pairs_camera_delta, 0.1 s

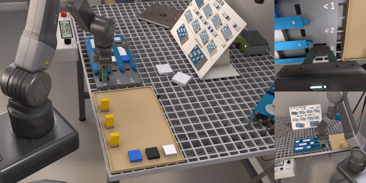R -140 -67 1457, -6 77 63, 25 63 -74, 39. Camera 1771, 6 -77 -63

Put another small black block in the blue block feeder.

position x=+0 y=+0 z=+0 rotation rx=+0.0 ry=+0.0 rz=+0.0 grip=+13
